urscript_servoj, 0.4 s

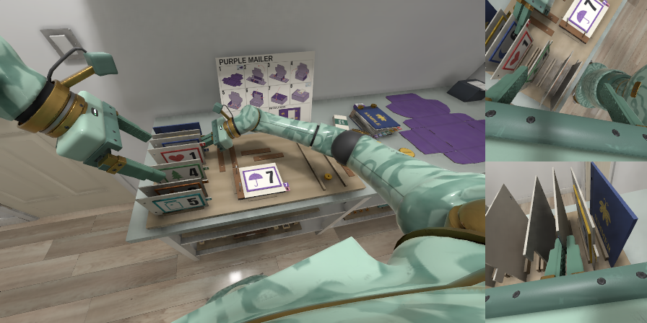R joints 66 32 -68 79 -76 48 -78, 587 -25 96, 19 89 -42, 98 -19 4, 5. L joints 121 44 -96 121 130 -73 16, 416 68 266, 8 -46 -88, -99 -17 0, 110. Torso joints 296. Base. Head -21 51. Camera 155 -27 505, 58 -22 -78, -36 -93 0
servoj([1.1474, 0.5540, -1.1841, 1.3711, -1.3310, 0.8382, -1.3629]) # right
rq_move(244) # right
servoj([2.1065, 0.7675, -1.6750, 2.1179, 2.2727, -1.2748, 0.2828]) # left
rq_move(0) # left
set_torso([0.296])
set_base([0.000, 0.000, 0.0000])
set_head([-0.3662, 0.8941])

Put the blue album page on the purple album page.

servoj([1.2068, 0.7343, -1.1377, 1.5302, -1.3049, 0.9192, -1.3054]) # right
rq_move(255) # right
